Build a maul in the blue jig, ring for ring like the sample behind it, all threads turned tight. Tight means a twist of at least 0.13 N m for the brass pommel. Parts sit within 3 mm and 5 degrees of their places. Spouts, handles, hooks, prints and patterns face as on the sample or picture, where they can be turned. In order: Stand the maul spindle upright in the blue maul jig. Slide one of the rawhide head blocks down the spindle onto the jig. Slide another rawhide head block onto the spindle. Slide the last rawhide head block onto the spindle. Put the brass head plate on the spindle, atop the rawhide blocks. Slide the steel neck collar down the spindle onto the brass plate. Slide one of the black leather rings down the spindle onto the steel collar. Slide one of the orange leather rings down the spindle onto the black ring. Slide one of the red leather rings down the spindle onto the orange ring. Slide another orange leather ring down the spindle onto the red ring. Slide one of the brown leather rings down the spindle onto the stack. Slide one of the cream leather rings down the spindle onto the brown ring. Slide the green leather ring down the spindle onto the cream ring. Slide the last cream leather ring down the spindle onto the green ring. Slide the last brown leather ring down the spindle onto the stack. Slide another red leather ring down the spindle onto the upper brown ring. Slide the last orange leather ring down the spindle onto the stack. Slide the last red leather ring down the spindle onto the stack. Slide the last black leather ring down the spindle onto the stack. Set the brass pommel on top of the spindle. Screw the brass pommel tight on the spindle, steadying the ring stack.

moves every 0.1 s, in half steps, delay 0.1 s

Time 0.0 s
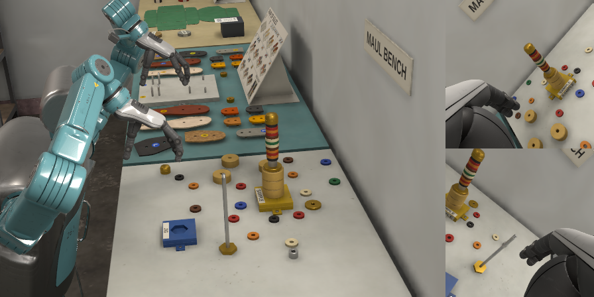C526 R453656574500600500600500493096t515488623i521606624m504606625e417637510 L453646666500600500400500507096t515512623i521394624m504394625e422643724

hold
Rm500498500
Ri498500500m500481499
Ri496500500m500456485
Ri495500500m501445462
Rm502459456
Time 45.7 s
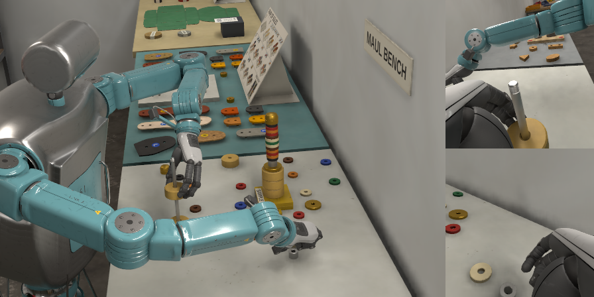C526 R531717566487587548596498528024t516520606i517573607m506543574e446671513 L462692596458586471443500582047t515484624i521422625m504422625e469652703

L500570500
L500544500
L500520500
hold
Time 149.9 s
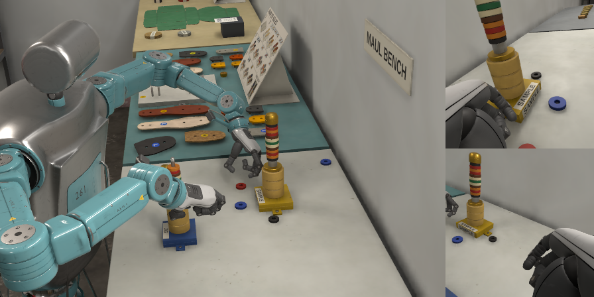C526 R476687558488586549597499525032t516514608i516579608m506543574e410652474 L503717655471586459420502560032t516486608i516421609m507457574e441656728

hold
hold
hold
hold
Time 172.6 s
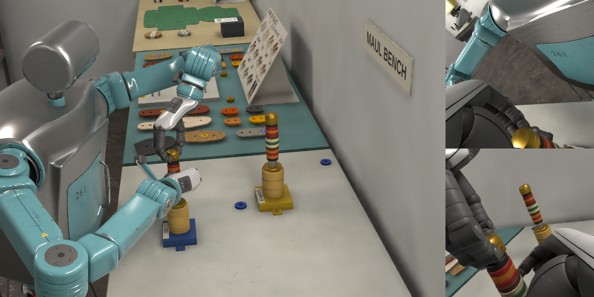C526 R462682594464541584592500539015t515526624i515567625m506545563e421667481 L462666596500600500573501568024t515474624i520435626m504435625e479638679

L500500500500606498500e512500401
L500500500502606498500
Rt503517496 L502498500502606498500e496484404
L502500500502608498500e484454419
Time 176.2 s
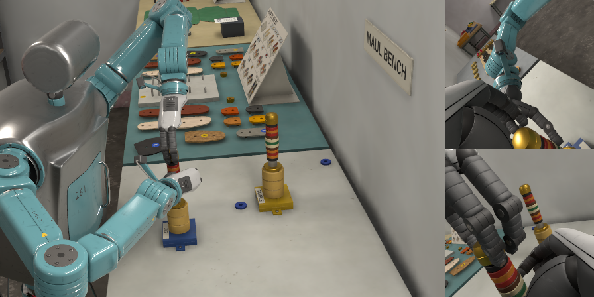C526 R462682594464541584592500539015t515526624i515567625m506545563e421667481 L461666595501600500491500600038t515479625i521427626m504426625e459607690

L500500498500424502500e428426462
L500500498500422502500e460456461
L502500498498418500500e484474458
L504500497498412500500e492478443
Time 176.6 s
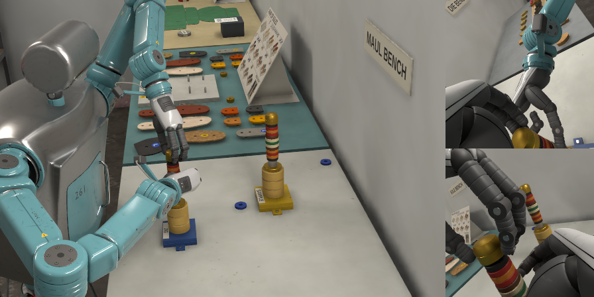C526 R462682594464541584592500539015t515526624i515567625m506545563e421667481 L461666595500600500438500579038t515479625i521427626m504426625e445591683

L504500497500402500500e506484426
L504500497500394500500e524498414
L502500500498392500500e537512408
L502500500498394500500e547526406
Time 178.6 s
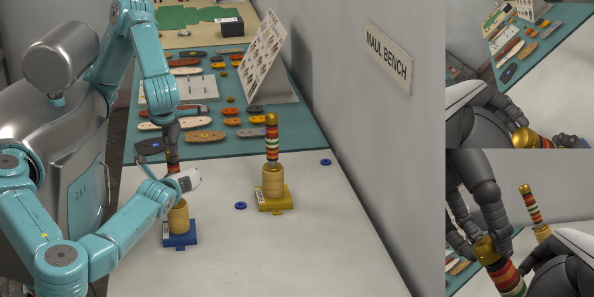C526 R462683594464541584592500539015t516526624i515567625m506545563e421667481 L462667596500600499514499401030t515475625i521431626m504430625e441592631

Li500506500m500505500
Li500501500m500505500
Lt500497499i500503499m500501499
L500502500500508500500t501486497i499508498m500502499
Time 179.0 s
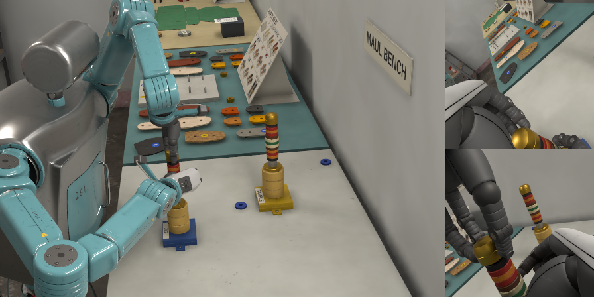C526 R462682594464541584592500539015t516526624i515567625m506545563e421667481 L462667596500600499514499401027t515476625i522434626m504435626e442592631

L500502500500544500500t501479494i499513496m500505498e523504521
L498500498500584500500t501479494i499513496m500506498e557516542
L500500498500602500500t501479494i499514496m501507498e572528552
Rt500517496 L500500498500606498500t501477493i499516495m501507497e552520551
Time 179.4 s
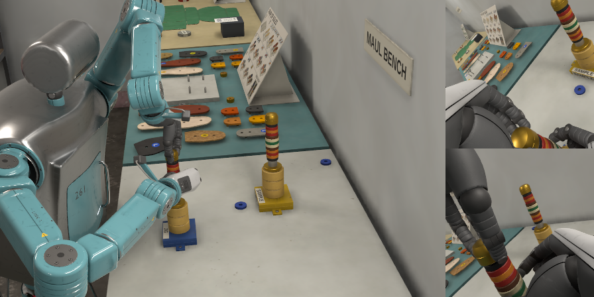C526 R462682594464541584592500539015t517526624i515567625m506545563e421667481 L462667595500600500473500404024t516474624i521435626m504435625e447593636

L499500496500606498500t501474492i499517494m501508497
L498500498500606500500t502473491i499518494e531510560
L498500498500606500500m500509497
L498500500500606500500t502474491
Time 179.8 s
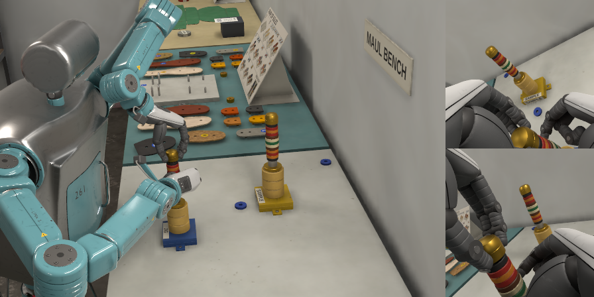C526 R462682594465541584592500539015t516526624i515567625m506545563e421667481 L462667595500600499413500451023t515473624i522436626m504435625e456596647

L498500500500606500500
L498500500500606500500
L498500500500604500500e531550605
L498500500500604500500
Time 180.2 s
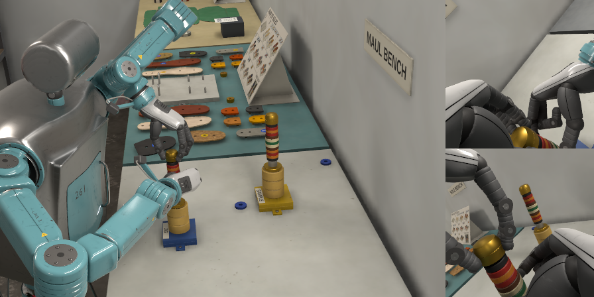C526 R462683594465541584592500539015t516526624i515567625m506545563e421667481 L461667595500600499404500527023t515473624i522436626m503435625e464603666

L496500501502606500500
L498500502502606500500
L498500502500604500500e515574561
L498500502500604500500
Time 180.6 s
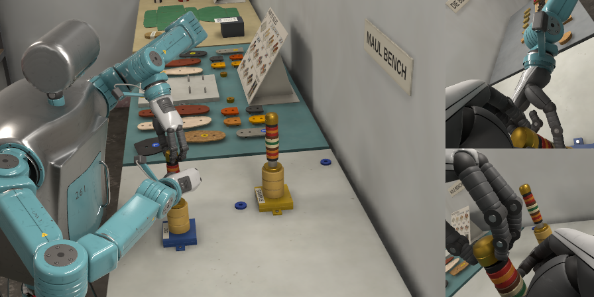C526 R462682594464541584592500539015t515526624i515567625m506545563e421667481 L461667595500600500450500587023t515473624i522436626m503434625e469618685

L500498502500602500500
L500500502500602498500
L500500502500604498500
L500498502500606498500
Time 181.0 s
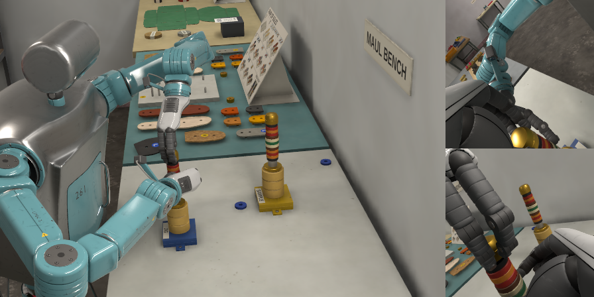C526 R462682594464541584592500539015t515526624i515567625m506545563e421667481 L461667595500600499523501597023t515473624i522436626m503434625e474632689

L500498502500608498500e530534427
L500500502502608498500
L500498502502608498500
L500498500502608498500e512500401
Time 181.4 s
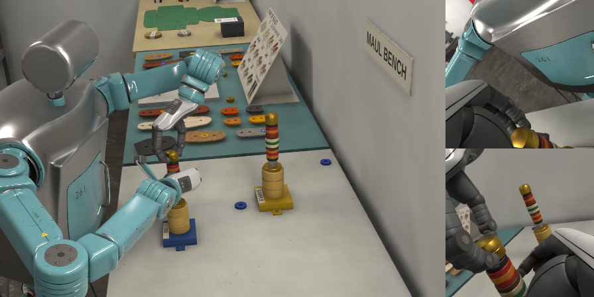C526 R462682594464541584592500539015t515526624i515567625m506545563e421667481 L461667596500600499585500553023t515473624i522436626m503435626e480641675

L502498500502608498500e503486407
L500498500502606498500e497482406
L500498500502606498500e487458421
L502498500499608496500e473414437
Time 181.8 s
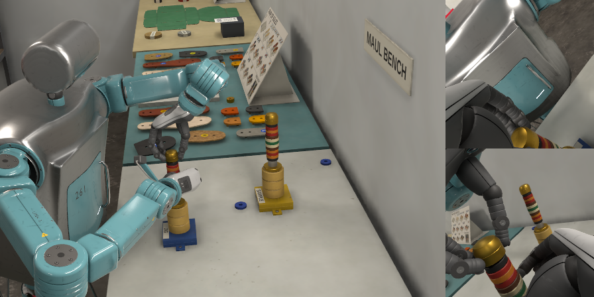C526 R462683594464541584592500539015t515525625i516567625m506545563e421667481 L461667596499600499597501477023t515473624i522436626m503435626e482641655

Re500500500 L502498500499608496500e454376446
L502498500501608496500e438372450
Rt502518495i502486496 L502498500501606496500e435392457
L502498500501604496500e445424470
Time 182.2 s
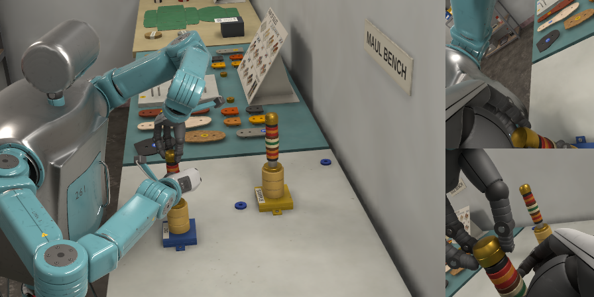C526 R462682594464541584592500539015t515525625i516567625m506545563e421667481 L462667596499600499552500415023t515473624i522436626m503435625e473620643

L502498500501572496500e467458484
L502498502499530496500
hold
L502498502500500498500
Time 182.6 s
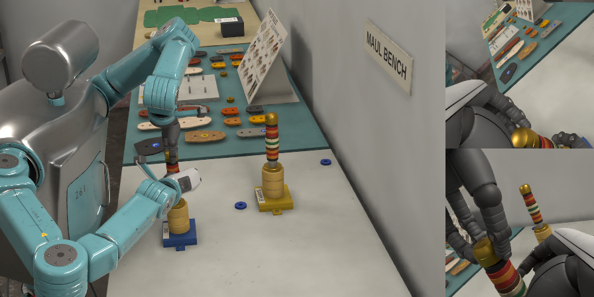C526 R462682594464541584592500539015t516526625i516567625m506545563e421667481 L462667595499600499513500401023t516473624i522436626m503435625e466610639

hold
L500498500t502478493i498515494m501508496
L500496500t501491498i499507498m500503499
L502496500502500498500t500501500i500499500m500499500
Lt500501500m500499500e492490497
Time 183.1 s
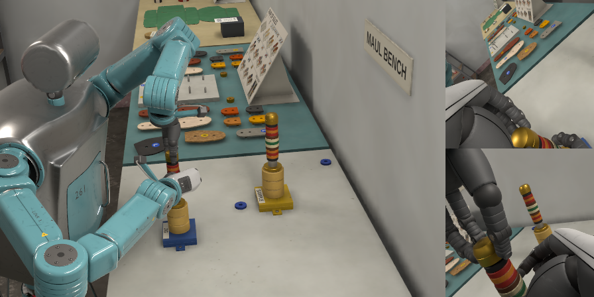C526 R462683594464541584592500539015t516526624i516567625m506545563e421667481 L462667596500600500513500401024t516474624i522435626m504435625e466610639

L500496500500496498500t500501500i500498500m500498500
L500498502500464498500t500501500i500498500m500498500
L500500502500424500500t500504500i500495500m500496500e506502513
L500500502500400500500t500506500i500493500m500494500
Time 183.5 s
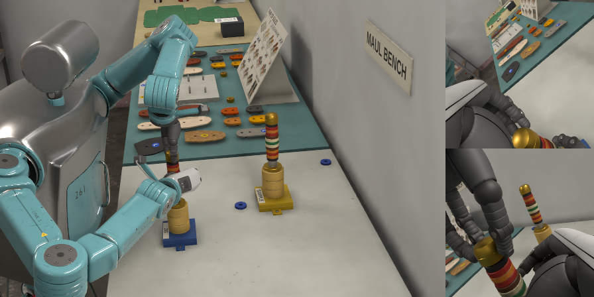C526 R462682594465541584592500539015t516526624i516567625m506545563e421667481 L462666596501600500524500403029t516476625i522433626m503432626e465609639

L498500502498394500500t500504500
L498500502498394500500t500501500i499498500m501498500e531524560
L498500502498394500500e541544577
L498500500500394500500e543560589
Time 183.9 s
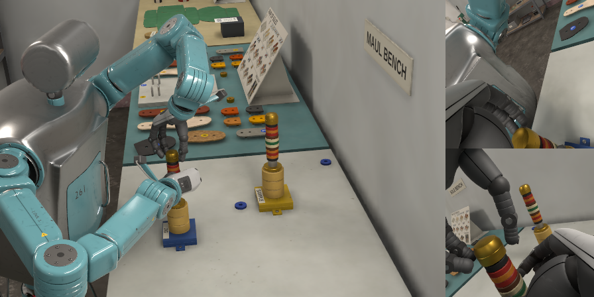C526 R462683594464541584592500539015t516526624i516567625m506545563e421667481 L462666596501600500584499446039t515481625i522426626m504427626e469611647

L498500500500394500500e535562592
L498500500500394500500e526562593
L498498500498394500500
L498500500498394502500
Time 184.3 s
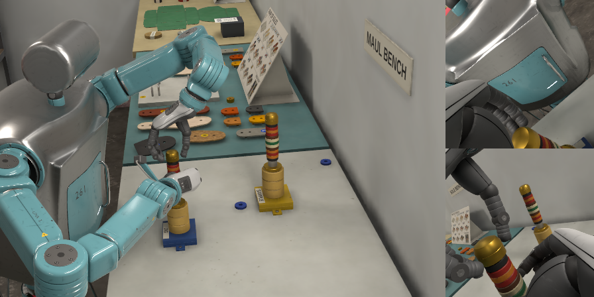C526 R462682594465541584592500539015t516526624i516567625m506545563e421667481 L462666596502600500598498521038t515480625i521427626m504427626e477624666

L496498499498394502500
L498500498498394500500e455456577
L500500498500394500500
L500498498498396500500e431422542
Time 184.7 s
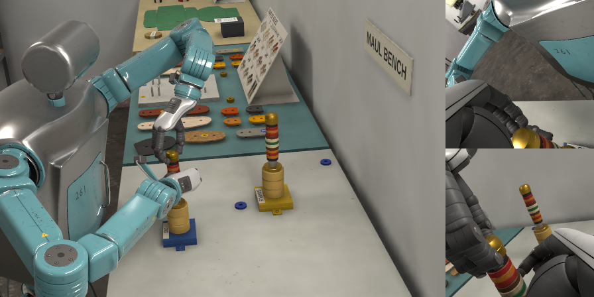C526 R462682594464541584592500539015t516526624i516567625m506545563e421667481 L461667596501600500554499584038t515480625i521427626m504427626e471620685

L499500496498398500500
L500498498498404500500e410396491
L500498498498414500500
L500500498498418500500e426422460
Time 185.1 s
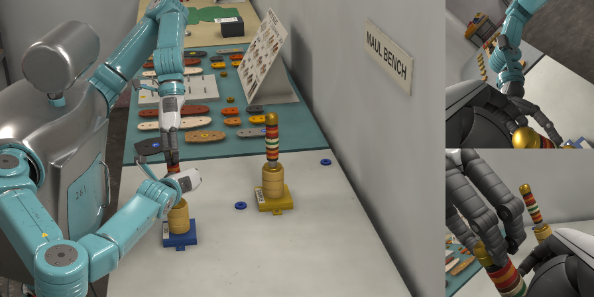C526 R462682594464541584592500539015t516526624i516567625m506545563e421667481 L461667595501600501484499599038t515480625i521427626m504427626e455601689

L500500498498418500500e460456457
L502500498498416500500e483474454
L504498497498410500500e493478438
L504500497498400500500e507486422
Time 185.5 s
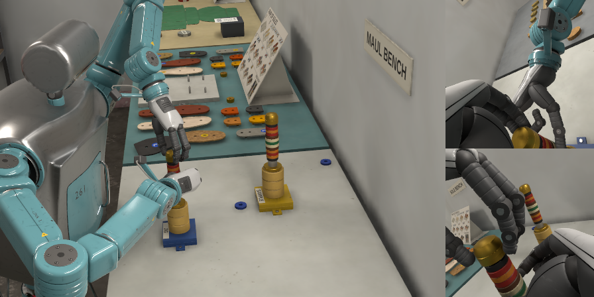C526 R462683594464541584592500539015t516526624i516567625m506545563e421667481 L461667595501600501431500572038t515480625i521427626m504427626e444589680

L504500497498394500500e528502411
L502500500498392500500e541518405
L502500500500394500500e549532404
L500500502500394500500e552544410
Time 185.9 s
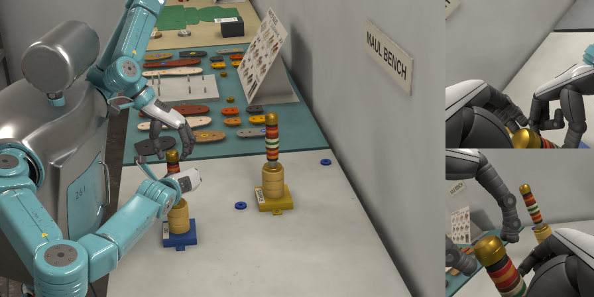C526 R462683594464541584592500539015t516526624i516567625m506545563e421667481 L462666595500600500400500504038t515480625i521427626m504427626e449589662

L502500502500394500500e530534417
L503500504500394500500
L501500504500394500500
L500502502500394498500e503520449
